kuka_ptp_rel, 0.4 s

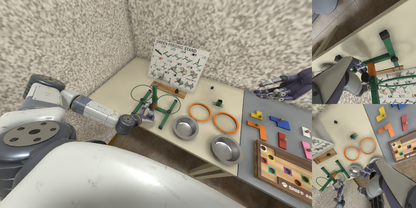R joints 76 47 -55 75 108 -106 103, 560 -224 1186, -32 88 -34, 12 -32 -94, 32, tips 15 23 124, 24 70 126, 7 70 125, -10 40 66, -21 39 60. L joints 57 64 -113 132 -22 -58 -59, 447 217 946, 100 -4 0, 1 31 95, 38, tips 15 -20 124, 24 -73 126, 6 -73 125, -10 -40 61, -22 -40 55. Torso joints 791. Base. Head 24 54. Camera 117 30 1494, 54 24 -81, 41 -91 0

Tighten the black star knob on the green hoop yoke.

R: PTP_REL {A1 0.09, A2 -0.05, A3 0.01, A4 -0.08, A5 0.01, A6 -0.08, A7 0.02}
R: GRIP(32.1)
L: PTP_REL {A1 -16.95, A2 6.96, A3 16.30, A4 -6.01, A5 -34.07, A6 22.10, A7 49.40}
L: GRIP(37.4)
L: SET_ring({ring_x 0.1, ring_y 0.7, ring_z 2.2})
L: SET_little({little_x 1.4, little_y 2.2, little_z 3.1})
SET_torso({t1 -0.8})
